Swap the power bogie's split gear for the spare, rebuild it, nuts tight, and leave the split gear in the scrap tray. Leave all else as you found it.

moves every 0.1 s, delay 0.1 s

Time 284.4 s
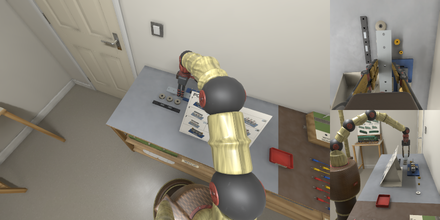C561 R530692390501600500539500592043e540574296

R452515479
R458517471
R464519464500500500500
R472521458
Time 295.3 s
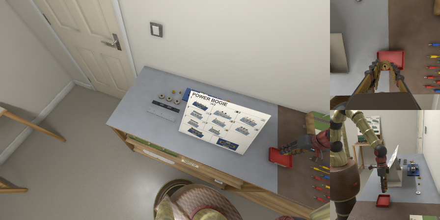C560 R675698291500600500593500463030e608558247

R504517491500504499500
R500508496
R499501499500501500500
hold
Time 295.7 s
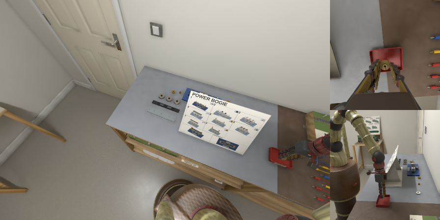C560 R676705288500600500591500458030e612562247

hold
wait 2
Re504499506
R498498500
hold
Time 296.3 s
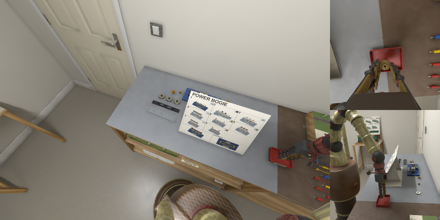C560 R677705288500600500591500458030e613562247

hold
hold
R504504501500497500500
R507510502500495499500
R506516501500496499500
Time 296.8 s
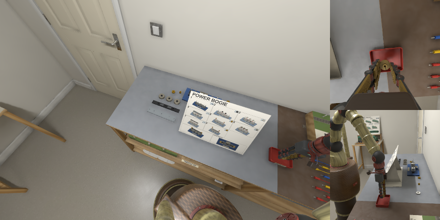C560 R677705288500600500591500459030e614562248

R502516500
R499515499
R499510499500500500510
R499506499500500500508
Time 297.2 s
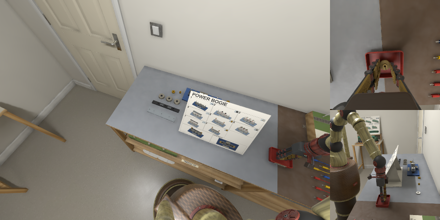C561 R678713289501600500593500462030e616567249

R499502500500500500510
hold
hold
hold
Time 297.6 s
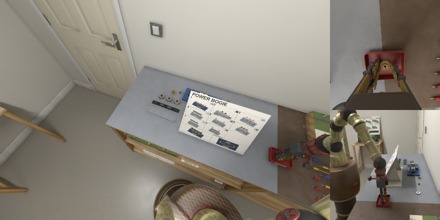C560 R678715289500600500593500462040e617568250

hold
hold
hold
hold
R499485499
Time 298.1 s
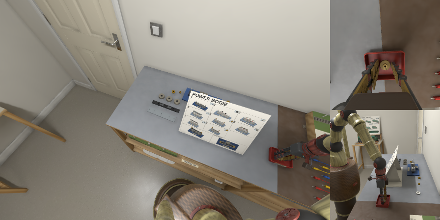C560 R678715289500600500593500462040e618568250

R499473502500498500507
R499471512500491499500
R497479525500482500500
R497487539500475500500
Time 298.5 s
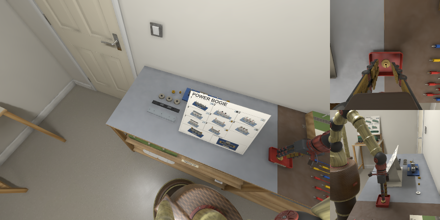C560 R678706292501600500596499471040e615564250

R497492548500471500500
R496495551500469500500
R496496551500468500500
R496497550500469500500
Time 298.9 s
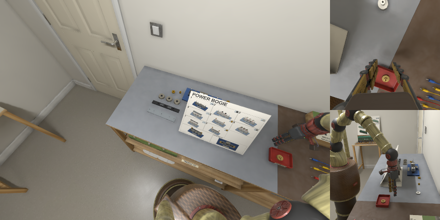C561 R677703309501600500600499507047e613567258

R496497551501469500500
R496498551501469500500
R497499551501469500500
R497500550501469500500
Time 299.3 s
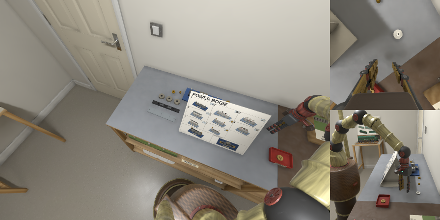C561 R675703333500600499583500555047e613575269

R497501549501469500500
R497502545501472500500
R497505539502476500500
R498507526502482500500
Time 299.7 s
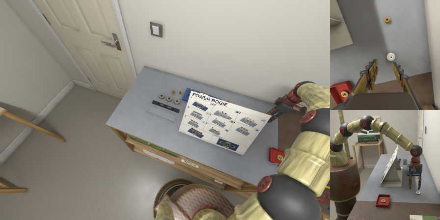C561 R674704353500600499553501585047e613586280

R499507513501488500500
R500504503501494499500
R500500500
hold
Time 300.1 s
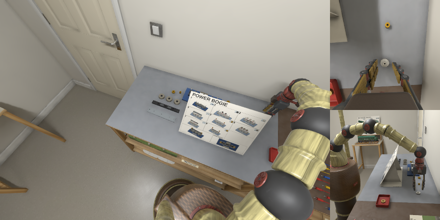C561 R674707359501600499539500592047e613593284

hold
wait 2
R500498498
R501498497
hold
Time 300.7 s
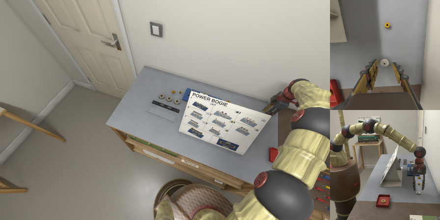C561 R674707359501600500539500592047e613593284

hold
hold
R500506498
R501514497
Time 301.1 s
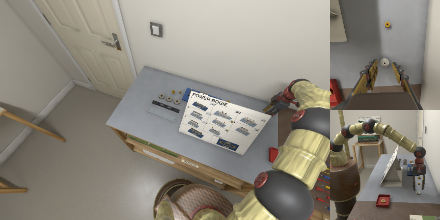C561 R674707359501600500539500592047e613593284

R501519497
R501516498500500500477
R500510498
R499504498
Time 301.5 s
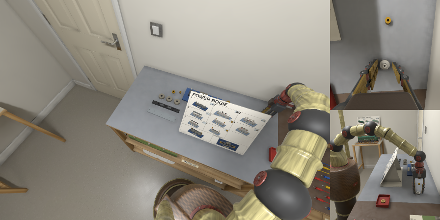C561 R674715359501600499539500592047e614597285

R499500498
hold
R500498498501500500483
hold
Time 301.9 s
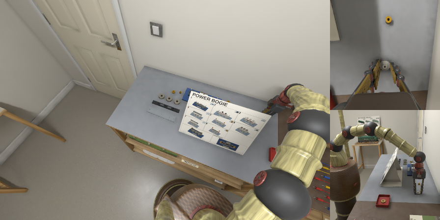C561 R674716359501600500539500592031e614598286

hold
R500499499
hold
hold
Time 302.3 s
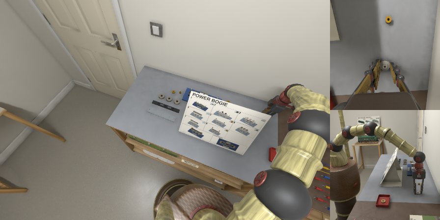C561 R674716359501600500539500592031e614597285

hold
hold
R500495498
R498490499
R487482503500500500500
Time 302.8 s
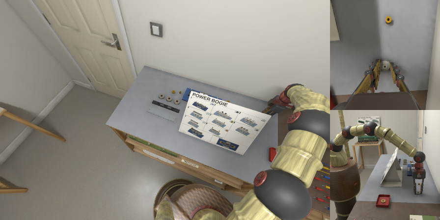C561 R674715358501600500539500592030e614597285

R474476508
R461474513
R453477516
R450481517
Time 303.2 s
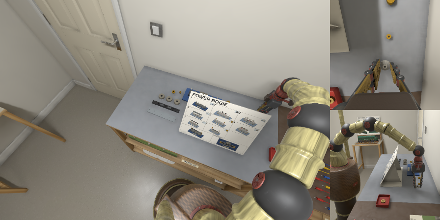C561 R665708362501600500539499592030e608589286

R450483516
R451484516
R451484516
R450484516
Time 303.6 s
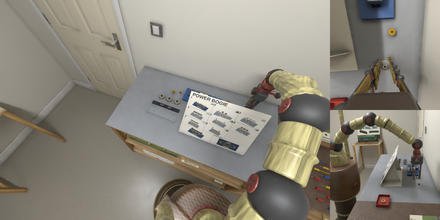C561 R642700370501600500539499592030e597581288

R450483516
R449484516
R450484517
R450484517
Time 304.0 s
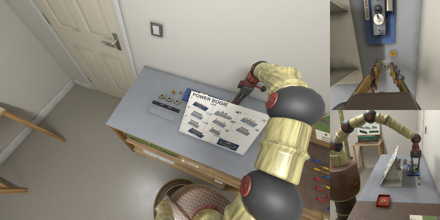C561 R623695376501600500539499592030e585576290

R450484517500500501500
R450484516
R450484516
R450486517
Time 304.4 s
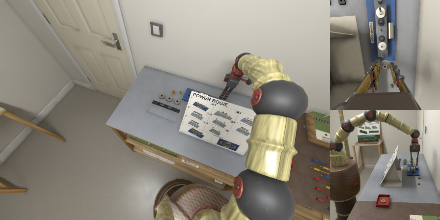C561 R600688385501600500539500592030e575573292

R450491517
R453500515
R459508513
R474514508
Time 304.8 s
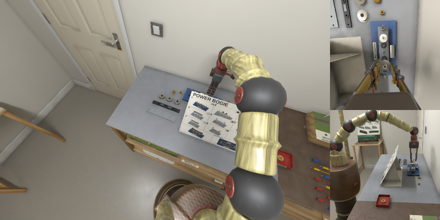C561 R580686392501600500539500592030e565574295

R488515503
R497510499
R500504498
hold
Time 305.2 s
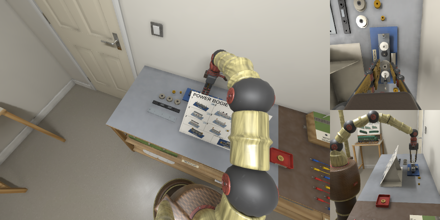C561 R574692394500600500539500592030e562578298

hold
hold
R500500498
R500501498
R500505498
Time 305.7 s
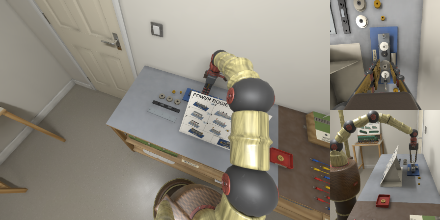C561 R574693394500600500539500592030e562578298

R500507498
R500505498
hold
hold
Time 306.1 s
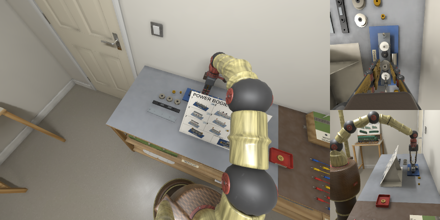C561 R574696394500600500539500592030e562579299

hold
hold
hold
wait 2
R500505498
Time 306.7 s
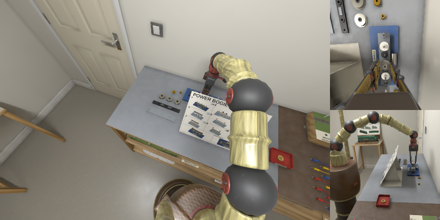C561 R574696394500600500539500592030e562579299

R500514498
R500519498
R500517499500500500516
R500510499
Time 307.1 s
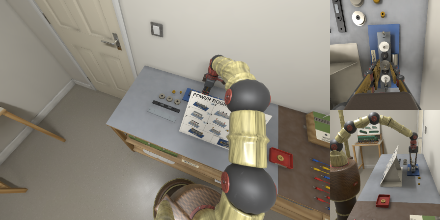C561 R574701394500600500539500592030e562582300

R500502498500500500518
hold
hold
hold
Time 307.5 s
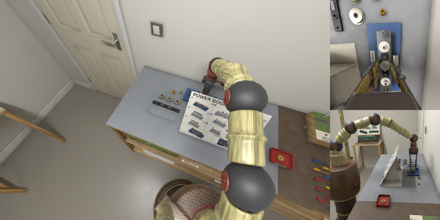C561 R574704394500600500539500592036e562584301

hold
hold
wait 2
R500490499
R500479499500500500510
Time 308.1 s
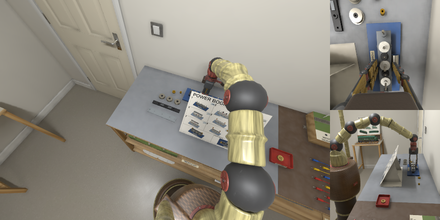C561 R574704393500600500539500592048e562584301

R500467499
R498463498
R487467497
R474475496
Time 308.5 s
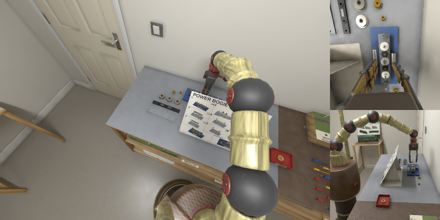C561 R574693394500600500539500592049e562578298

R460487495
R451495496
R448502495
R449504495
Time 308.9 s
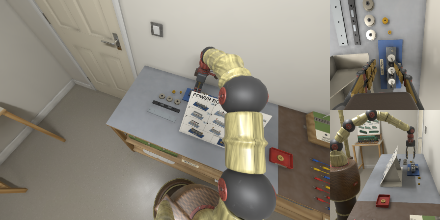C561 R556687392501600500539500592058e554574296

R450505494
R449506494
R449507493
R450508492
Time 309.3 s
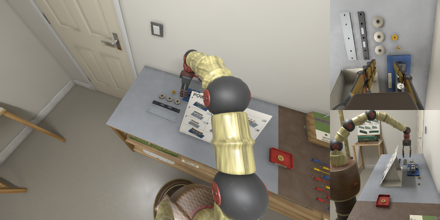C561 R535690390501600500539500592058e544574296

R451509488
R452510483
R456511476
R460512471
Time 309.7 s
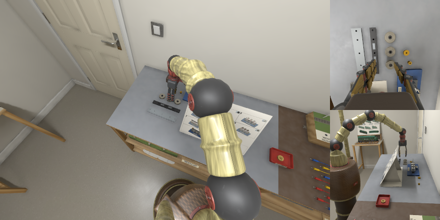C561 R515695385501600500539500592058e534575294

R468514464
R475516459
R482518460
R486518466
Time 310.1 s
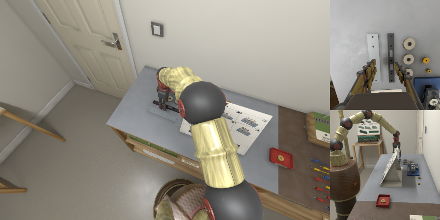C561 R502703370501600500539499592058e527571289

R491517477
R495513487
R498507495
hold
